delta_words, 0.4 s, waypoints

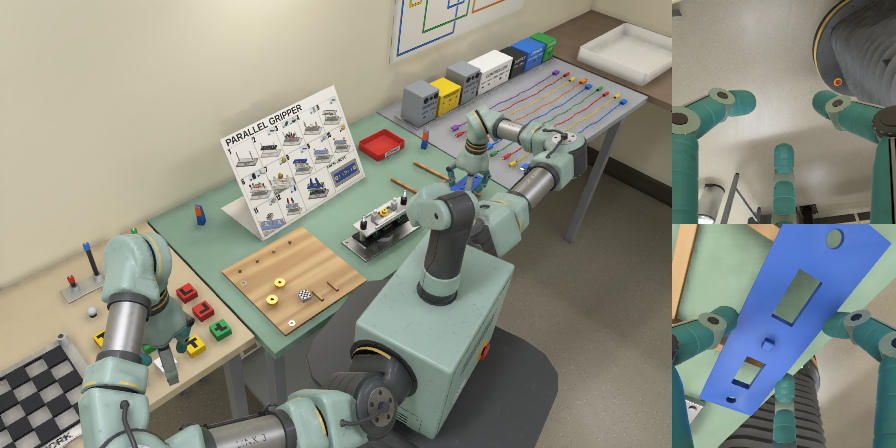R 413 1077 1335, 0 100 1, 74 0 -67, 68, tips 0 -46 147, 34 21 146, -34 21 146. L -262 831 563, 0 100 0, 55 0 84, 50, tips 0 33 147, 29 -16 147, -29 -17 146. Base. Camera 1130, 2 67 74, 100 -3 0

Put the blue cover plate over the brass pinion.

R left 72 up 91 near 44 cw 2 close 15t500513498i493495498m508494498 L right 0 tipaway 0 open 1t500500500i500500500m500500500 B500500500
